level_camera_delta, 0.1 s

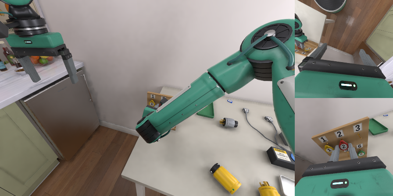R 70 409 474, 31 31 90, 92 14 -36, 31. L -276 177 340, 0 100 0, -100 0 7, 110. Base. Camera 564, 0 59 81, 100 0 0

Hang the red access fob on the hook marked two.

R500500500500500500513 L500500500500500500500 B500500500
